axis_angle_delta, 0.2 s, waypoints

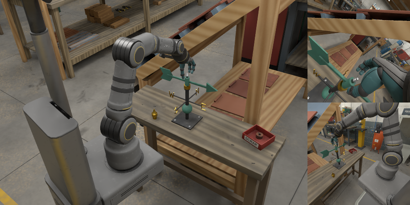R 547 130 1020, 2 1 -100, 99 16 2, 46, tips 13 10 105, 18 69 106, 3 68 105. Base. Camera -363 -721 1758, 51 63 -58, 74 -67 -6

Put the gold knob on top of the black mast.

position: -2.4 2.5 3.4; rotation: 0.04 0.06 -1.00 7.4; gripper: 4.7; thumb: 0.0 -0.1 0.0; index: 0.0 0.0 0.0; middle: 0.0 0.1 0.0
